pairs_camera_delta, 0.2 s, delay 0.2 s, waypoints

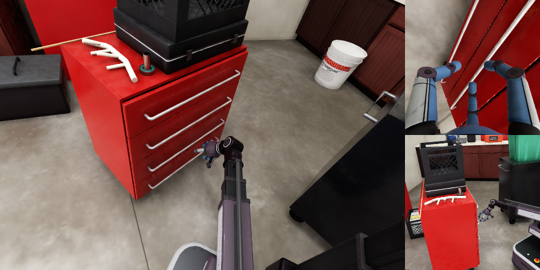R -3 88 1172, -56 16 82, -46 -87 -15, 50, tips 0 -33 146, 29 17 147, -28 16 147. Camera 1371, 15 -66 -73

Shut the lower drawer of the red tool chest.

done
